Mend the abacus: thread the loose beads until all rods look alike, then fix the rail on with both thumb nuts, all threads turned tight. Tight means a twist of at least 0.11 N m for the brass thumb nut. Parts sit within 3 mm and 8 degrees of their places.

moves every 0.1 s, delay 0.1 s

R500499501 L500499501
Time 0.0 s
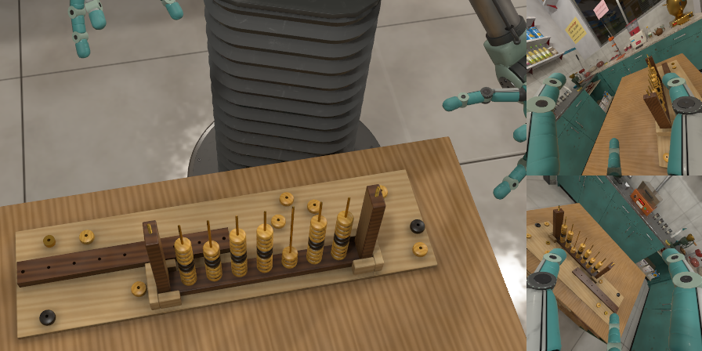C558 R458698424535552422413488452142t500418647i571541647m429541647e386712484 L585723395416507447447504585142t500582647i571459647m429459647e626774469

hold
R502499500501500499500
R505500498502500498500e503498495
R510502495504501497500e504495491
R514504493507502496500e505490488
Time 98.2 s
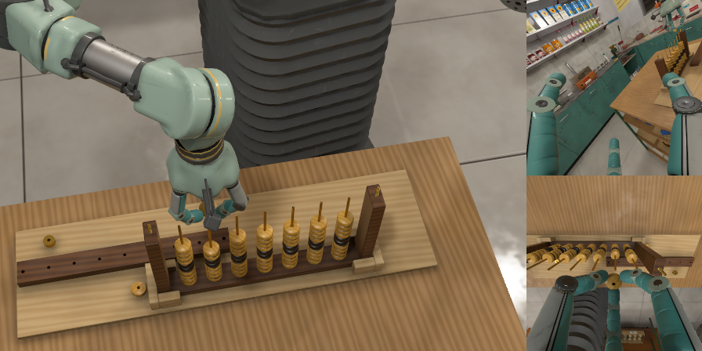C558 R487740379500600500406500533021t500482646i515509646m483509646e429682420 L633723440451507413413504549142t500582647i571459647m429459647e635774525

R497511500
R497515500
R497516500
R498515501
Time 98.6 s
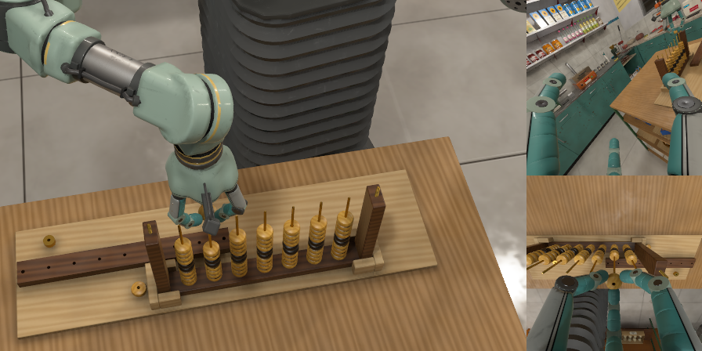C558 R487743379500600500406500534021t500482646i515509646m483509646e428684420 L633723440451507413413504549142t500582647i571459647m429459647e635774525

R499514501m506498497
R500516501
R500518501
R499516501
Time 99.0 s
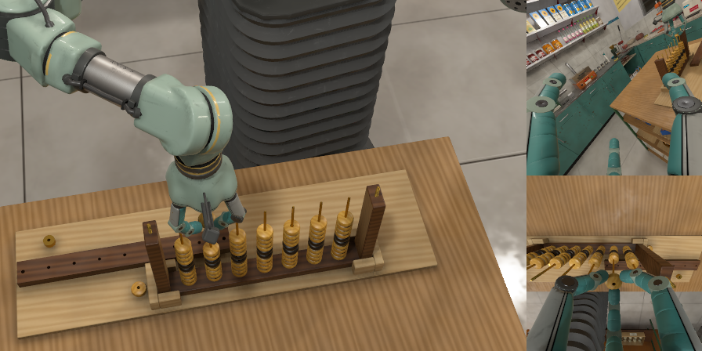C558 R486749379500600500406500533021t500481646i516509646m484510646e428688419 L633723440451507413413504549142t500582647i571459647m429459647e635774525

R499512501
R499507501t500504498i496498498
R499504501m505497498
hold
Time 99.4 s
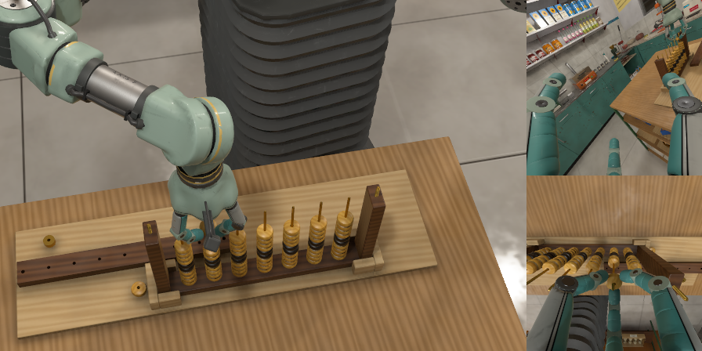C558 R486753379500600500406500533021t500482646i516509646m484510646e428689419 L633723440451507413413504549142t500582647i571459647m429459647e635774525

Ri495498498
hold
Rm506497497
hold
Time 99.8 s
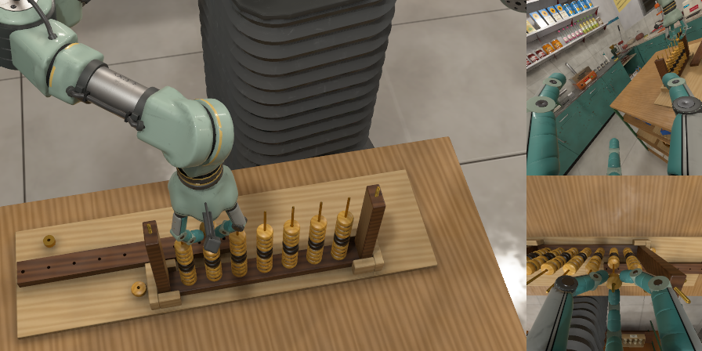C558 R486754379500600500406500533021t500482646i516509646m483509646e428690419 L633723440451507413413504549142t500582647i571459647m429459647e635774525

hold
Rt500502499i498499499m503498499
Rt500501500i499500500m500500501
Rt500499500i501501500m499501500
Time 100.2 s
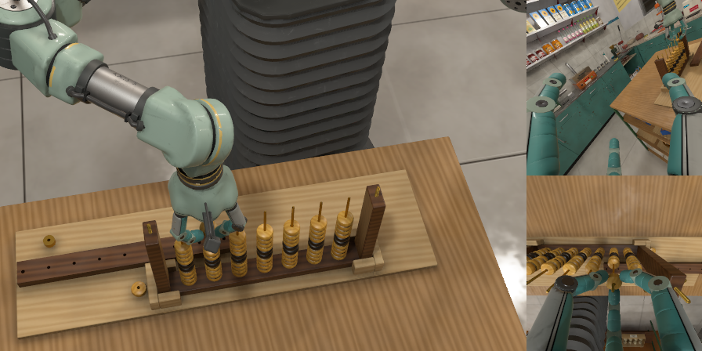C558 R486754379500600500406500533021t500481646i516509646m484509645e428690419 L633723440451507413413504549142t500582647i571459647m429459647e635774525

Rt500497500i503502500m498501500
Ri502501500
Rm499501500
Rt500499500i502501500
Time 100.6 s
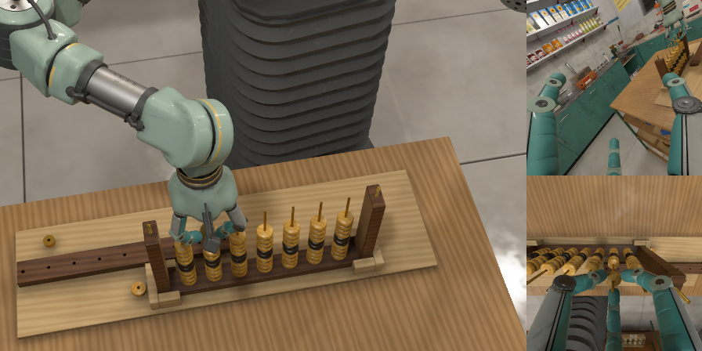C558 R486754379500600500406500533026t500479646i518510646m482510646e428690419 L633723440451507413413504549142t500582647i571459647m429459647e635774525

Rt500499500m499501500
Ri502501500
hold
Ri501501501
hold
Rt500499500
hold
R500498501t500497501i501501500m498501501
R500493501
R500486501t500497500i503502499m497502500
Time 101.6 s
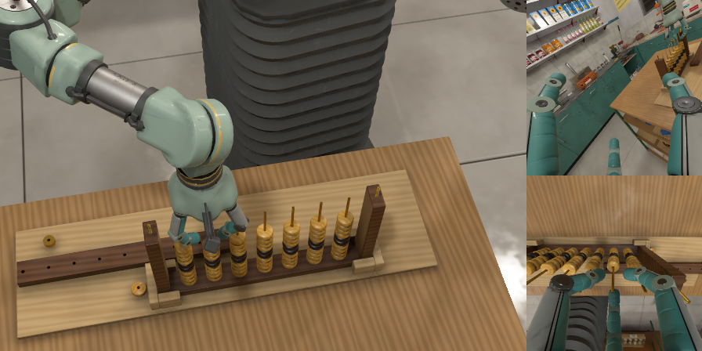C558 R486754379500600500406500533031t500476646i521512647m480512646e428690419 L633723440451507413413504549142t500582647i571459647m429459647e635774525

R499477501i502501500
R496471501500501500500m498501500
R486468499500504500500
R473469497501506499500
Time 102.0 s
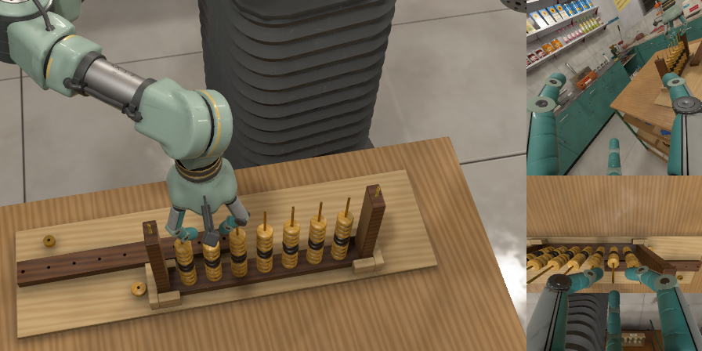C558 R486748379500600500406500534037t500473646i523513647m477513646e428687419 L633723440451507413413504549142t500582647i571459647m429459647e635774525

R456474494501509498500
R444481492501511498500
R437493490501512498500
R437504490501512498500
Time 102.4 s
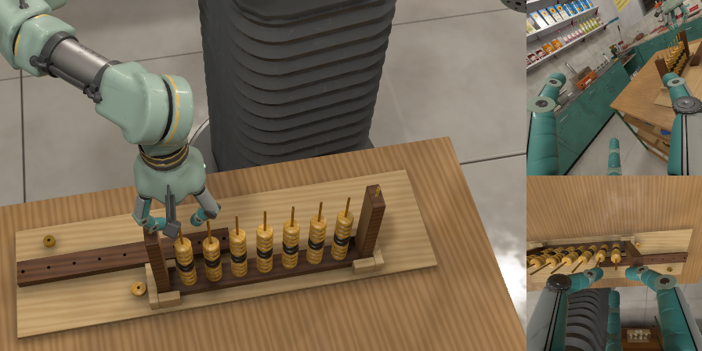C558 R474739377502600501409502542037t500473646i523513647m477513647e421683425 L633723440451507413413504549142t500582647i571459647m429459647e635774525

R442521491501511498500
R451535493501511498500
R463549495501512498500
R475557497501512498500
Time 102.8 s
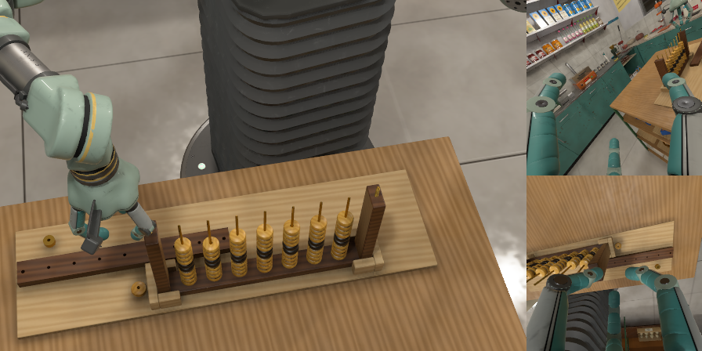C558 R455744374505600501416503554037t500473646i523513647m477513647e411688431 L633723440451507413413504549142t500582647i571459647m429459647e635774525

R486562499501512498500
R495563501501512499500
R502563503501512498500
R507561503500511498500
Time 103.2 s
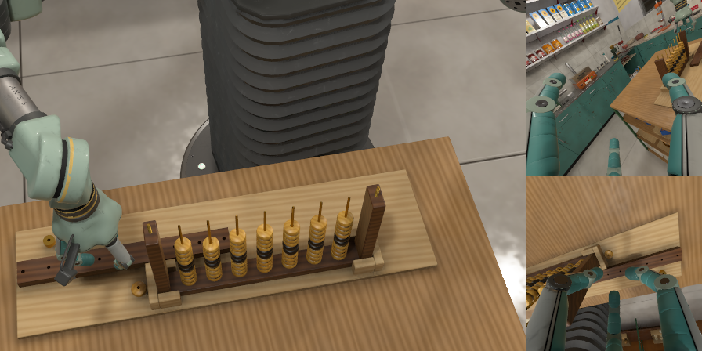C558 R448765373507600502424504565037t500473646i523513647m477513647e408698432 L633723440451507413413504549142t500582647i571459647m429459647e635774525

R509553503500510498500e507522494
R509542503500508499500e508516493
R507528503500506499500
R505518503
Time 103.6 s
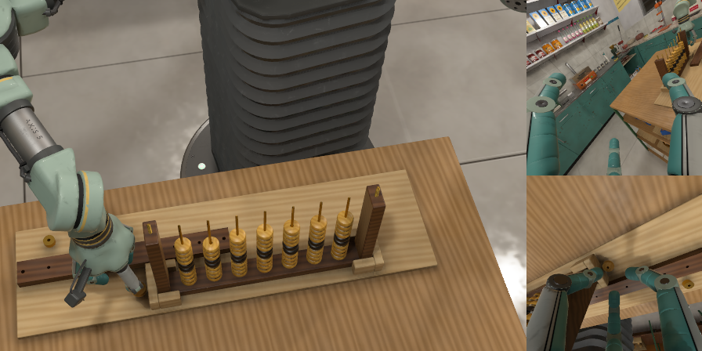C558 R451784373510600502433505574037t500473646i523513647m477513647e409706430 L633723439451507413413504549142t500582647i571459647m429459647e635774525

R503511502500502499500
R503507502
hold
hold
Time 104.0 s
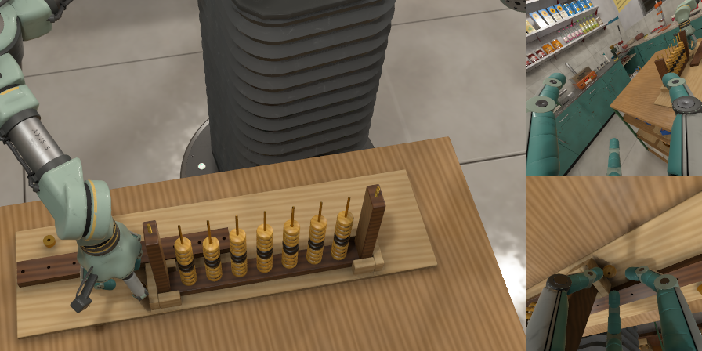C558 R452789374510599502435505576037t500473646i523513647m477513647e410708429 L633723440451507413413504549142t500582647i571459647m429459647e635774525

R500499501
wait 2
R500504501
R500509501
R501515501499501500500
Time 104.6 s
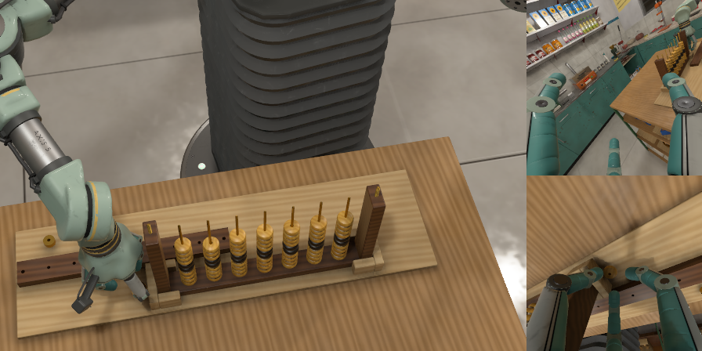C558 R453790374511599502435505576037t500473646i523513647m477513647e410709429 L633723440451507413413504549142t500582647i571459647m429459647e635774525

R501516501
R501514501
R501509501
R501505501
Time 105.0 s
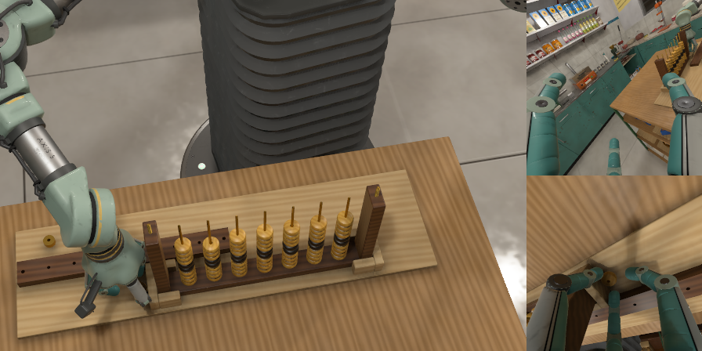C558 R453795374510599502436506576037t500473646i523513647m477513647e411711429 L633723440451507413413504549142t500582647i571459647m429459647e635774525

hold
R501501501
Rt500504500i496498500m503497500
Rm504497500
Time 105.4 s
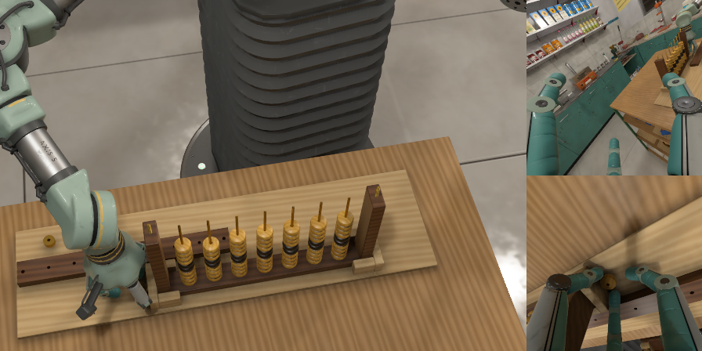C558 R453797373510599501436506576037t500473646i523513647m477514647e411712428 L633723440451507413413504549142t500582647i571459647m429459647e635774525

Rt500504500i496497500m504497500
Rt500504500i496498500m504497500
Rt500502500i498499500m502498499
Rt500504498i495497498m506496497
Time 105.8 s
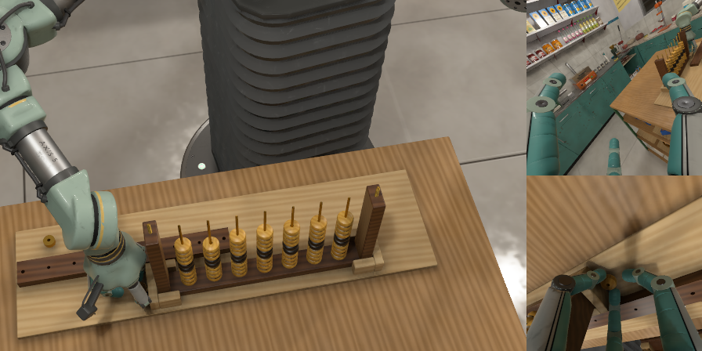C558 R453797373510599501436506576027t500478647i518511646m482512647e411712428 L633723440451507413413504549142t500582647i571459647m429459647e635774525

Rt500505498i495497498m506495497
R501499501t500506498i495497498m506495497
Rm505494498
R501499501
